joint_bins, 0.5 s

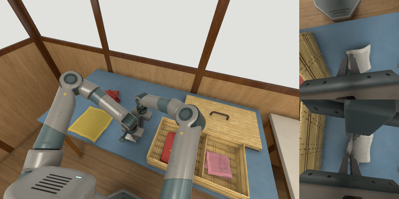R joints 111 2 -120 83 -54 69 65, 575 58 819, -17 0 -98, 0 100 0, 9. L joints 114 20 -117 125 88 -65 103, 494 57 819, 17 0 -98, 0 100 0, 10. Torso joints 552. Base. Camera 117 -191 1658, 64 26 -72, 38 -92 1

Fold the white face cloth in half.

128 128 128 128 128 128 128 47 128 128 128 128 128 128 128 39 128 128 128 128
